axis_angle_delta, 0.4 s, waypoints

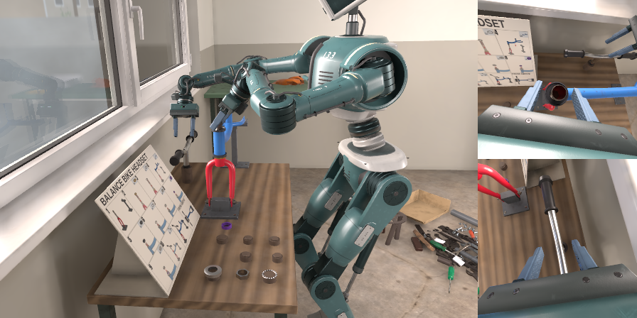R 578 -314 209, 10 45 -89, 97 -23 -1, 56. L 460 -32 319, 53 -28 -80, -45 -89 1, 58. Base. Camera 562 1264 662, -12 -93 -34, -99 14 -2

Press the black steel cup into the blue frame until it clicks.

right position: 0.0 0.0 0.0; rotation: -0.65 -0.22 -0.72 0.2
left position: -0.1 0.0 -0.2; rotation: -0.37 0.93 0.04 0.2
base: 0.0 0.0 0.0
